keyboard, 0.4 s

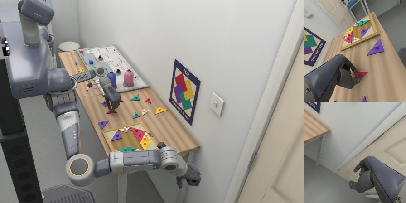R 210 951 767, 0 100 0, 90 0 45, 18, tips 15 24 125, 15 70 126, 7 43 74, -10 40 66, -22 39 60. L -165 1071 1391, -1 100 0, -75 0 66, 2, tips 15 -33 124, 16 -57 125, 6 -43 73, -10 -41 65, -22 -39 59. Base. Camera 1094, 4 58 81, 100 -8 0

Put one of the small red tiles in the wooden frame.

R> x1 L> r1 x2 thumb 0 -1 0 middle 0 0 -3 ring 0 0 -3 little 1 0 -1
